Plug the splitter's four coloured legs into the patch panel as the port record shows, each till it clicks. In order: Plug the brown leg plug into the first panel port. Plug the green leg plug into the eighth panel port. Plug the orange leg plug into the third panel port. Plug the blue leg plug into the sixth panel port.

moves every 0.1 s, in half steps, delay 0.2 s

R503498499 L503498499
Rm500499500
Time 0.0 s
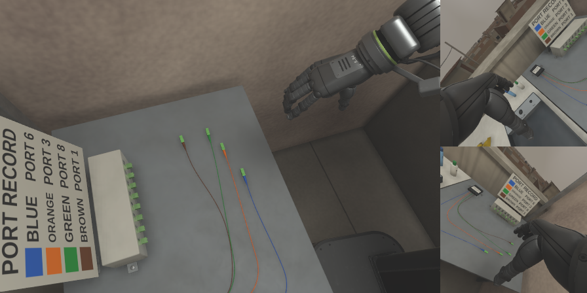C564 R547604320500600500402500482081t513490603i518589604m503590605r489590602l476588586e628583366 L547594200500600500598500518080t513510603i518411604m503410605r489410602l476412586e626550152

Ri498500500m500484499r500491501l500498501
Ri496500500m500463488r500464495l502480506
Ri496500500m501453468r502446473l505455497
Ri497500500m502464463r502456456l506448473 L503500497
Rm501484473l503467461
Rm501496488l502489470
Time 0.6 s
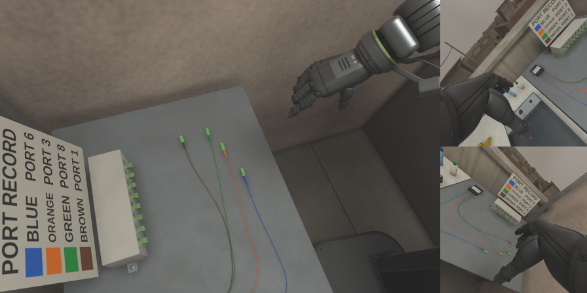C564 R546604320500600500402500482065t513490603i514589604m504545585r490543588l479554589e628583366 L547594200500600500598500518080t513510603i518411604m503410605r489410602l476412586e626550152

Rm500499494l500500486
Rm500500496r500501496l501500495
R503494499r500500498l501500498 L503494499
R503482499r500500498l500500499e500484500 L503484499e497484501
R503466497r500500499l500501499e500466500 L503466499e498468499
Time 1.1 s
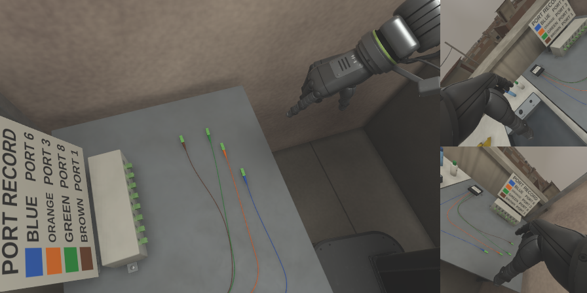C564 R546604320500600500402500482061t513489603i513589604m505537563r491533558l482532551e628583366 L547594200500600500598500518080t513510603i518411604m503410605r489410602l476412586e626550152

R505450497e500450500 L503450499e500452500
R505436497e501438496 L505436497e499446502
R504434499r500501499e501436496 L505434497e499446502
R503440499e499440497 L503440499e499448502
R503446499e498446499 L503448499e497450501
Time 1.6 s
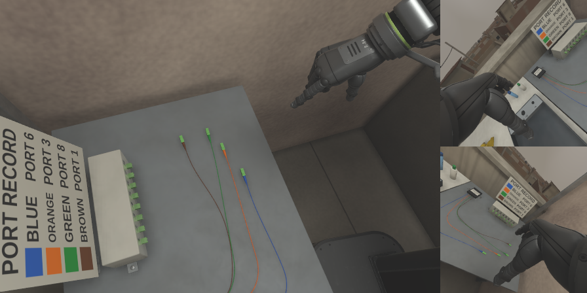C564 R547595320500600500402500482061t513489603i513589604m505537563r491533556l482533550e628576366 L547585200500600500598500518080t513510603i518411604m503410605r489410602l476412586e626543152

R503448499e498448499 L503448499e497450501
R503450499e498450499 L503450499e498450499
R503448497e498450499 L503450497e498448499
R503448497e498448499 L503450497e498448499
R503454497e497452501 L503454497e498448499
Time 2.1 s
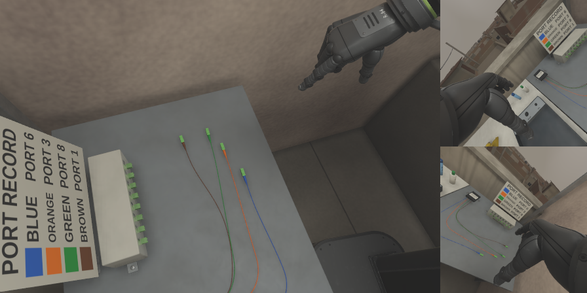C564 R547584320500600500402500482061t513489603i513589604m505537563r491534556l482533550e628564365 L547573200500600500598500518080t513510603i518411604m503410605r489410602l476412586e626532152

R503466499e499464504 L503468499e498458499
L503484499
L503494499
R503498499
hold
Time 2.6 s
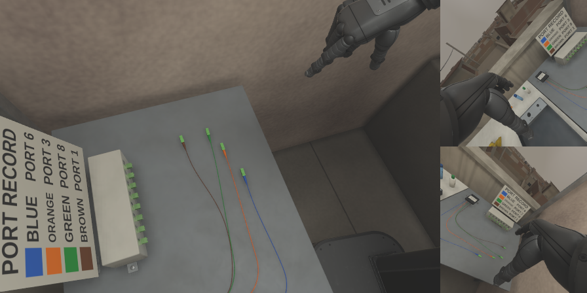C564 R547576320500600500402500482061t513489603i513589604m505537563r491534556l482533550e628556366 L547567200500600500598500518080t513510603i518411604m503410605r489410602l476412586e626522152

hold
B501498503
B503492513
B506483527
B510475541
B514467553
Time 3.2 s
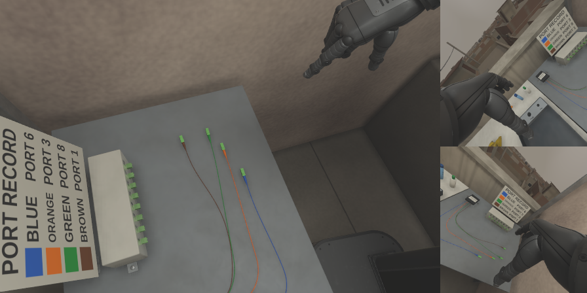C564 R545576319500600500402500481061t513489603i513589604m505537563r491534556l482533550e625556366 L547566199500600500598500519080t513510603i518411604m503410605r489410602l476412586e627522153

B516461563
B518458569
B519457571
B519458570
B517460566
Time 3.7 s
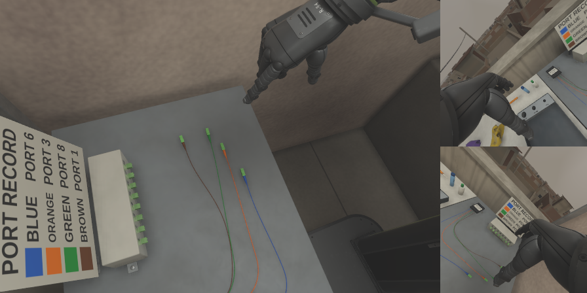C564 R520577308500600500408500461061t513489603i513589604m505537563r491534556l482533550e589555371 L547566192500600500592500539080t513510603i518411604m503410605r489410602l476412586e635522162

B515465558
B512471547
B509479534
B505488520
hold
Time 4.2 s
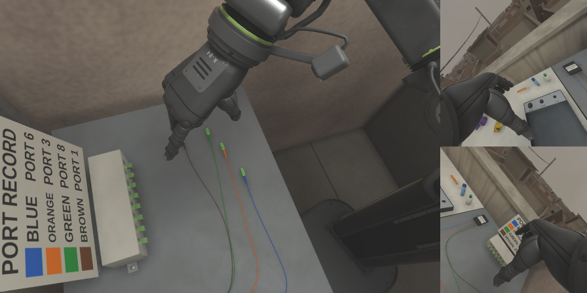C564 R496577290501600500420500440061t513489603i513589604m505537563r491534556l482533550e549555367 L549566183500600500580500560080t513510603i518411604m503410605r489410602l476412586e642522175

hold
hold
hold
hold
hold
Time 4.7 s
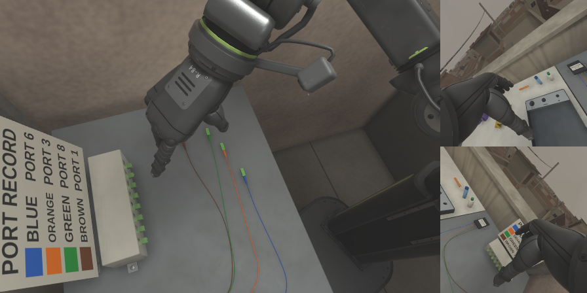C564 R494576286500600500422500438061t513489603i513589604m505537563r491534556l482533550e543555366 L551566181500600500578500563080t513510603i518411604m503410605r489410602l476412586e643522177

hold
hold
hold
hold
hold
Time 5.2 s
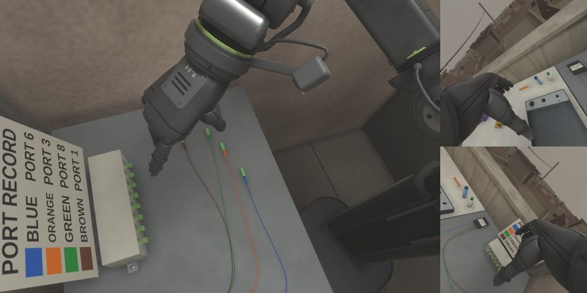C564 R493576287500600500422500438061t513489603i513589604m505537563r491534556l482533550e543555366 L550566182500600500578500562080t513510603i518411604m503410605r489410602l476412586e643522177

hold
R504500495496500499500
R508502482487502494500
R515508459472506483500
R522510431452512468500
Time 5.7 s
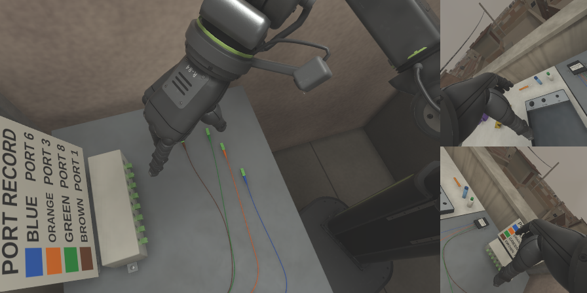C564 R493576286501600500422500438061t513489603i513589604m505537563r491534556l482533550e543556366 L550566182500600500578500562080t513510603i518411604m503410605r489410602l476412586e643522177

R529510409430518450500
R535500391413528430500
R535484385397536408500
R524462392384544383500
R503444413375552359500
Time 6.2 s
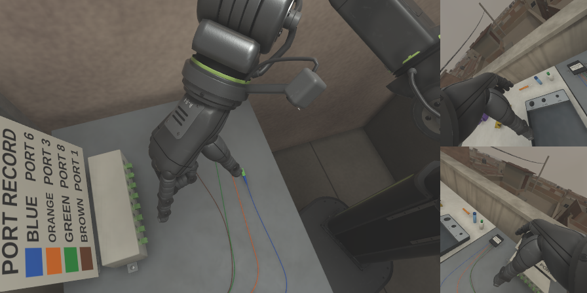C564 R498578271524590463416500446061t513489603i513589604m505537563r491534556l482533550e539561365 L550566182500600500578500563080t513510603i518411604m503410605r489410602l476412586e643522177

R467434445368558334500
R425438491364562314500e496610501
R382464542359562299500e513612511
R347510596352562293500
R330568645346564293500e541604517
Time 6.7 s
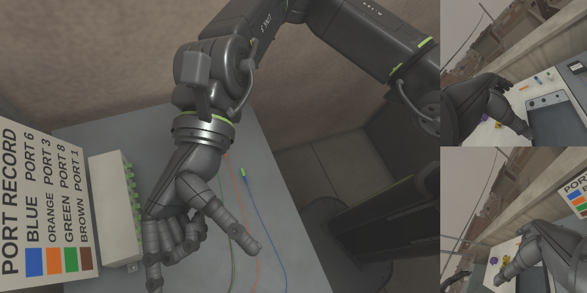C564 R496564252538484409423549459061t513489603i513589604m505537563r491534556l482533550e535579364 L550566182500600500578500562080t513510603i518411604m503410605r489410602l476412586e643522177

R338634685342570300500e554598522
R369690712339576314500e565586525
R416732723342586332500e574574526
R471754722352596354500e578562525
R523752709365602377500e578548525
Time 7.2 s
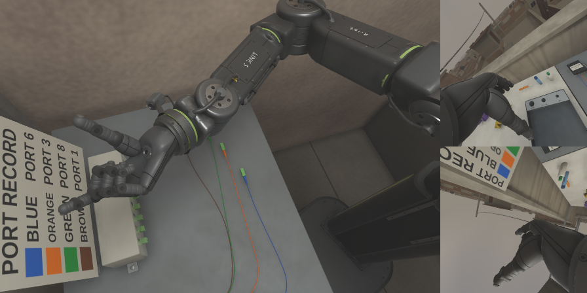C564 R459578283422440484482546413061t513489603i513589604m505537563r491534556l482533550e544601368 L550566182500600500578500562080t513510603i518411604m503410605r489410602l476412586e643522177

R563732688384606398500e574536524
R588700663402604418500e569528520
R600664633424596436500e558518516
R597624605444582451500e548510513
R579588574461562464500e535506509
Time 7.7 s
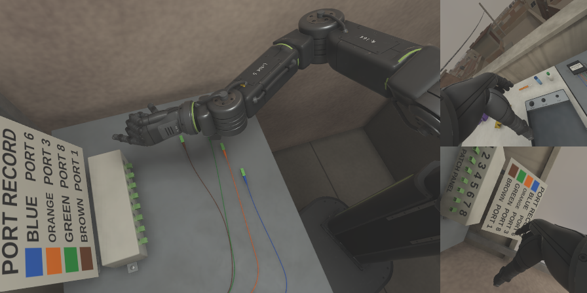C564 R460627325423535554441493420061t513489603i513589604m505537563r491534556l482533550e561611373 L550566182500600500578500562080t513510603i518411604m503410605r489410602l476412586e643522177

R555552545478542478500e523502507
R531526522
hold
hold
hold
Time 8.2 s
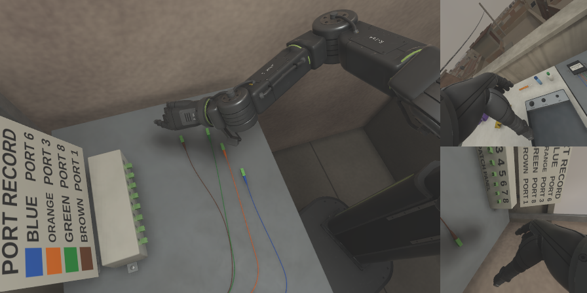C564 R478651343469572562408494461061t513489603i513589604m505537563r491534556l482533550e569613375 L550566182500600500578500562080t513510603i518411604m503410605r489410602l476412586e643522177

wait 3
R504496499
R504494499
hold
hold
R504498499
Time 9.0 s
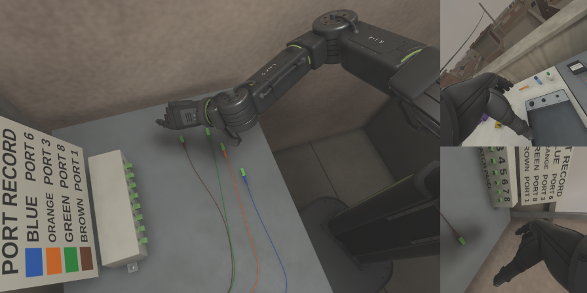C564 R478651344471573562408495462061t513489603i513589604m505537563r491534556l482533550e569613375 L550566182500600500578500562080t513510603i518411604m503410605r489410602l476412586e643522177

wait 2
R503512499t500505501i500495501
R502526501t500509500i500490499
R502538501t500511496i500488494
R502544501498500499500t500513489i500487487
R503548499t500512487i500489488
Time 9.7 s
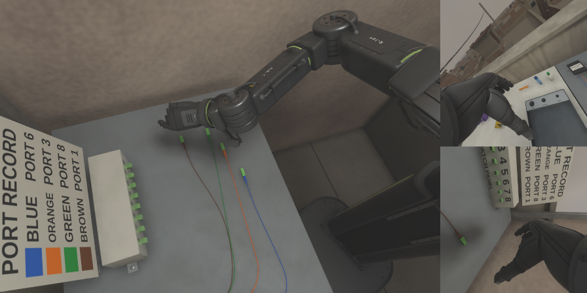C564 R479653344471573562408495462053t513494604i513583605m505537563r491534556l482533550e569614375 L550566182500600500578500562080t513510603i518411604m503410605r489410602l476412586e643522177

R504550499t500511490i500490493
R504550499t501511495i501490498e499514491
R504550499t501510499i501489500
R503546499t501511500i500495500
R502544501i501495500
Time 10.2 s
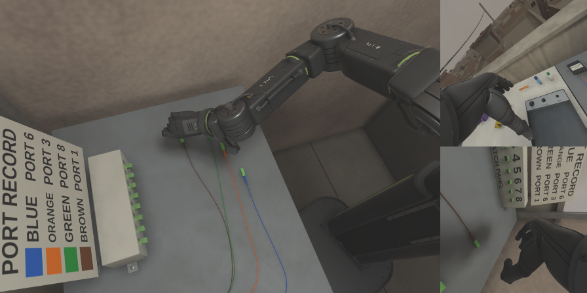C564 R479663344471573562407495463025t513513591i513564592m505537563r491534556l482533550e569617373 L550566182500600500578500562080t513510603i518411604m503410605r489410602l476412586e643522177

R502540501t500500499i501497499
R503536499t500505497i502487495m500500498r500500498l500500499
R504532499t500498500i500498500m501500500r500499500l500499500
R503528499t500502500r500500501
R502524501t501505498i501497499m501500500r501500500l501500500
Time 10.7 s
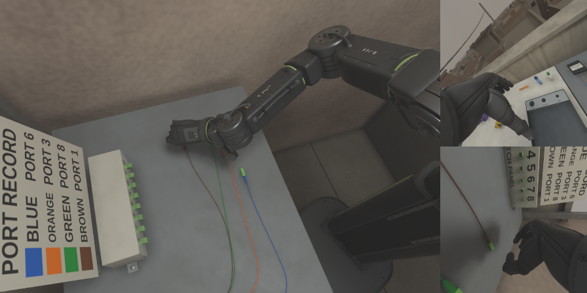C564 R479673344471573562407495462010t514522590i515554590m505537562r491534555l482533550e570621371 L550566182500600500578500562080t513510603i518411604m503410605r489410602l476412586e643522177

R503520499t501501501i500502501m499500500r500501500
Rt500499501m499500500
Rl500500501
hold
hold
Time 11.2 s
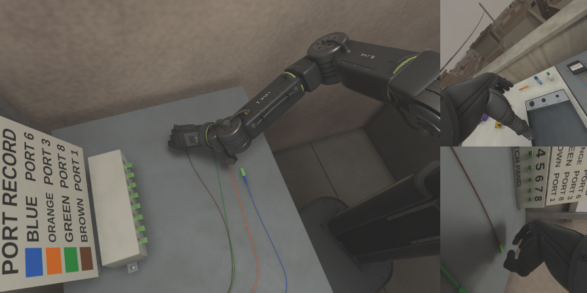C564 R479678343471573562407495462007t515525590i515553591m505537562r492534555l483533549e570624369 L550566182500600500578500562080t513510603i518411604m503410605r489410602l476412586e643522177

hold
hold
R502498501
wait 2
R500508500500502500500
R498518499
R498526499e494514487
R498528499500502500500e494512487
R500526500e497512491
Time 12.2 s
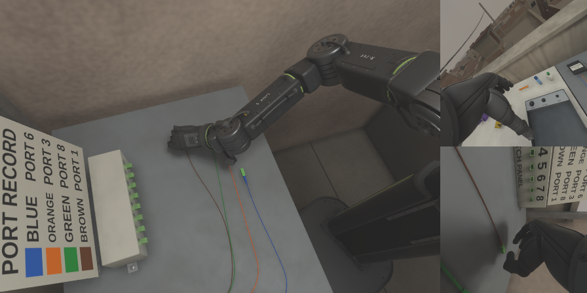C564 R478680344471573562407495463009t514524591i515555592m505537562r492534556l482533550e570625368 L550566182500600500578500562080t513510603i518411604m503410605r489410602l476412586e643522177

R502520501e499510491
R504514501e500508494
Re499504497
hold
R502502501
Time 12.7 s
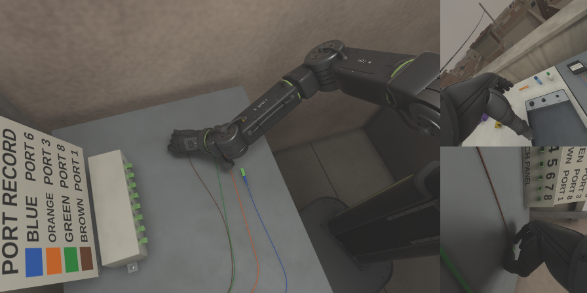C564 R478685344472573562407495464009t514524590i515555592m505537562r492534556l482533550e569627366 L550566182500600500578500562080t513510603i518411604m503410605r489410602l476412586e643522177

Rt502500501
hold
Rt501504501i500495500
hold
Ri500495500
Ri501495500
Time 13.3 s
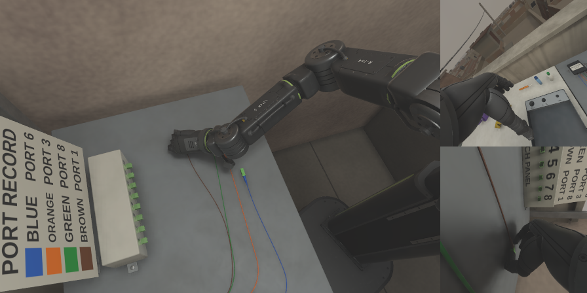C564 R478685344472573562407495464007t513526590i515553592m505537562r492534556l482533550e569627366 L550566181500600500578500562080t513510603i518411604m503410605r489410602l476412586e643522177

Ri501495500
Rt502502500i501494500
Rt501503500
Rt501504500i501494500
Rt501501499i500498499l500500499
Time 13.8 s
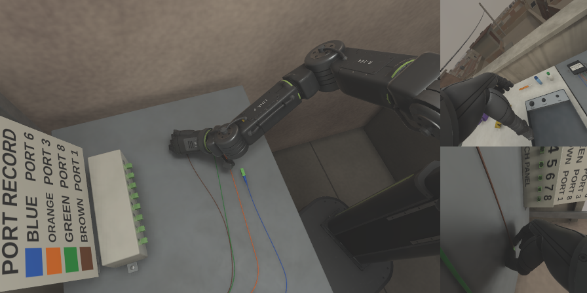C564 R478685343472573562407495464001t514529591i515549592m505537562r492534556l482533550e569627366 L550566181500600500578500562080t513510603i518411604m503410605r489410602l476412586e643522177

Rt501503497i501495496m500500499r500500498l500500498
Rt501506496i501493495m500500497
Rr500500498l501500498
R503492499m500500497r500500498l501500498
R504474493500498500500m500500497r500500498
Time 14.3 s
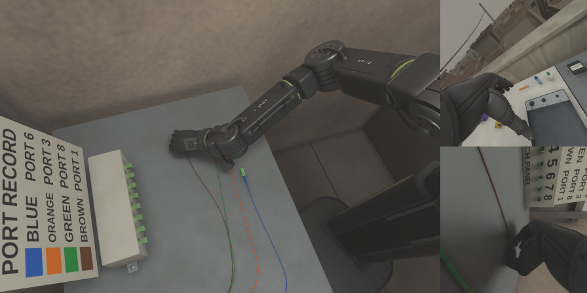C564 R478685344472573562407495464000t514530590i515548591m505537561r492534554l482533549e569627366 L550566181500600500578500562080t513510603i518411604m503410605r489410602l476412586e643522177

R504458487501490503500r500500498l500500498
R507452479502478501500t501504498i501495498m500500497r500500498l500500498
R508454469500466500500t501502499i501497499r500500498
R510460457500458500500m500501498r500500498l500501499
R508464448500454500500r500501499
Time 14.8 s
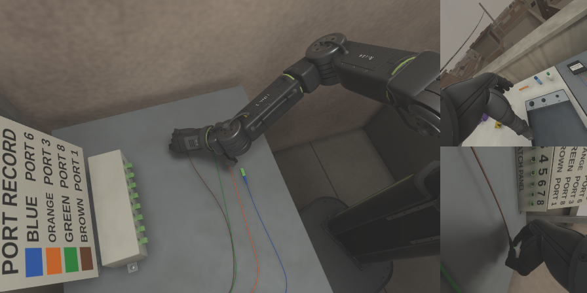C564 R478679341467573560410495457000t514529590i515547591m505537556r492534551l482533546e569624369 L550566182500600500578500562080t513510603i518411604m503410605r489410602l476412586e643522177

R509466440500452500500i500497499e484448524
R509470432500452500500m500500501e477452518
R509474425500450500500t500503499e471454512
R508478423498452499500t500504499i500496498r500501499e465460505
R507482418498452499500t501504498i501495497m500500499l500501499e458460501
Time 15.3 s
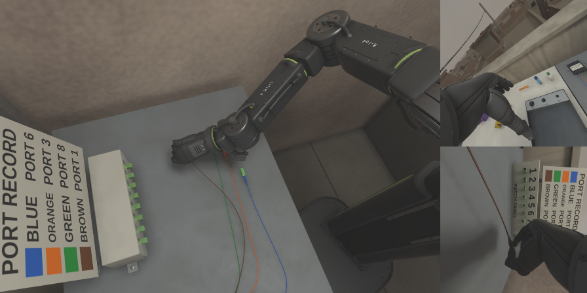C564 R479672329449573546429495429001t514529590i516547592m505537555r492535550l482534545e567614374 L550566182500600500578500562080t513510603i518411604m503410605r489410602l476412586e643522177

R506484416498452499500t501505498r500501498
R503488413500450500500t501506497i501494496m500500498l500501498
R501490412500450500500
R501494412498450499500r499500499
R498496413498452499500
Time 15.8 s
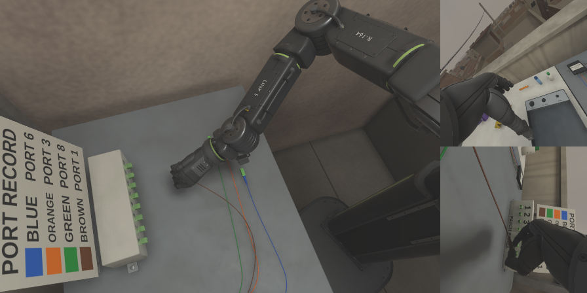C564 R479669310437573525459495409000t514529590i515547592m505537554r492536548l482535543e558606375 L550566182500600500578500562080t513510603i518411604m503410605r489410602l476412586e643522177

R496498415498452499500
R493500418500452500500
R491504424500450500500
R489504436500456500500
R488502452498464499500
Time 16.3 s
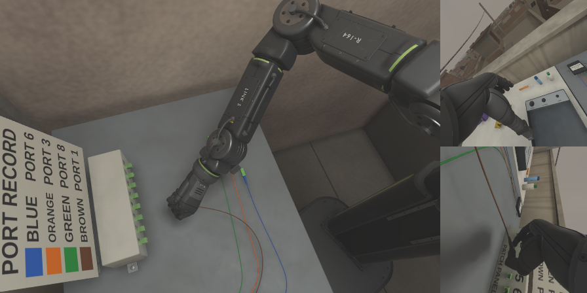C564 R478669291432573501493495400000t514529590i515547591m505537553r491536547l482535543e545600369 L550566182500600500578500563080t513510603i518411604m503410605r489410602l476412586e643522177

R489500463498470499500
R491502470498474499500
R490504472499476502500
R488506471499474502500t500505498i501494497
R483508469500474500500i501495497
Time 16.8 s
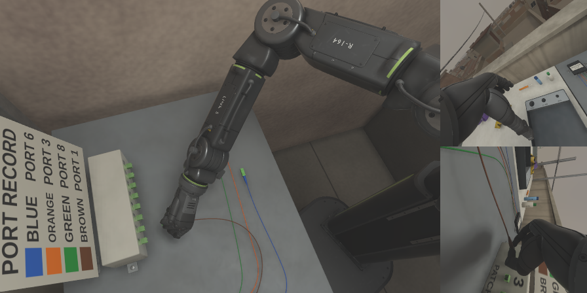C564 R475670280434573484518494402000t514529590i515547591m505537553r491536547l482535543e534596361 L550566182500600500578500562080t513510603i518411604m503410605r489410602l476412586e643522177

R476512471502482501500t500503499i501496498
R474512475t500502499i501497498m500500501r500500501l500500501
R482510484
Rm500500502l501499502
Rr500500501
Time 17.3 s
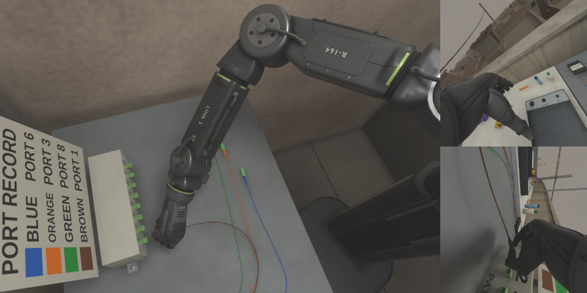C564 R470672274436573475531495405001t514529590i516547591m505537554r491536548l482535543e527594352 L550566181500600500578500562080t513510603i518411604m503410605r489410602l476412586e643522177

R503498499
hold
hold
hold
hold
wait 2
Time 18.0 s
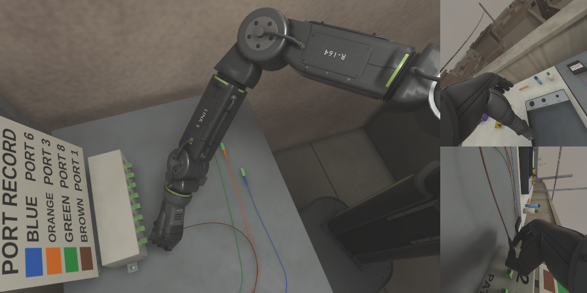C564 R469673273436573475531495405001t514529590i516547591m505537555r491536549l482534545e526594350 L550566182500600500578500562080t513510603i518411604m503410605r489410602l476412586e643522177

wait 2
R500500500501500498500
R498500499499500496500
R497500497499502496500
R495500496
R493498496
R493498496
R495498496
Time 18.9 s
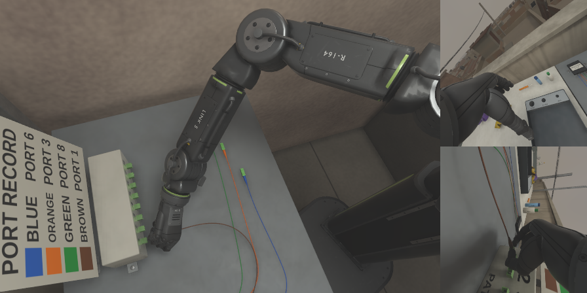C564 R469673273438574476530494405001t514529590i516547591m505537555r491536549l482534545e525594349 L550566182500600500578500562080t513510603i518411604m503410605r489410602l476412586e643522177

R494498498
R494498498
R496498499
hold
hold
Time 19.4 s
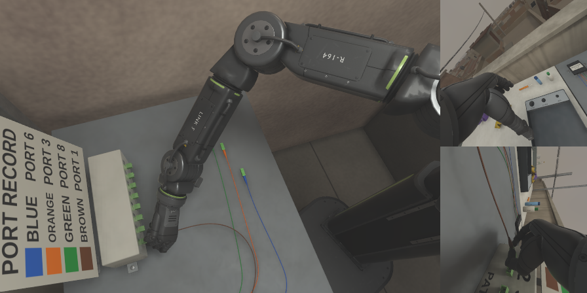C564 R467673272438574476530494405001t514529590i516547591m505537555r491536549l482534545e524594348 L550566182500600500578500562080t513510603i518411604m503410605r489410602l476412586e643522177

Rt500504499i500497499
R499500497t501506498i501495498
R495500496t502513493i502488493
R491498495t503521487i504481486
R487498494t504526480i505477479m500500499r500500499l500500499
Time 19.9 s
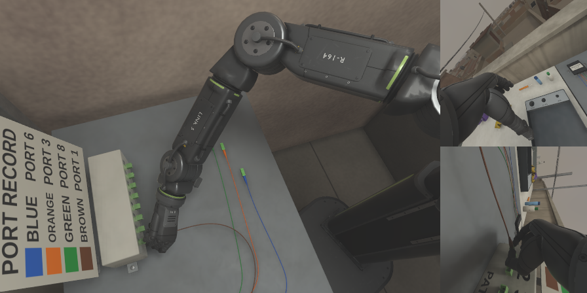C564 R466673272438574476530494405000t514529590i516547591m505537555r491536549l482534545e524594347 L550566182500600500578500562080t513510603i518411604m503410605r489410602l476412586e643522177

R485498495m500500498
R483500494i506476479r500501498
R482500492l500501499
R483500493
R483500493
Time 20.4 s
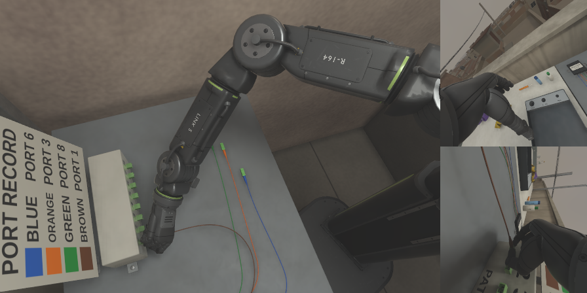C564 R465673272438574476530494405000t514530590i516547591m505537554r491536548l482534544e523594346 L551566182500600500578500562080t513510603i518411604m503410605r489410602l476412586e643522177

hold
hold
R489500494
R497500497
R503500499
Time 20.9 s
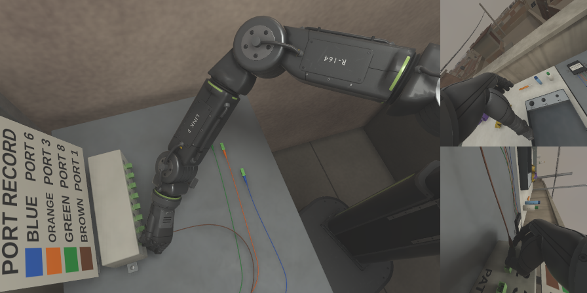C564 R464673272438574476530494405000t515530590i516547591m505537553r491536547l482535543e522594345 L551566182500600500578500562080t513510603i518411604m503410605r489410602l476412586e643522177

R506500500
hold
hold
hold
R506500500
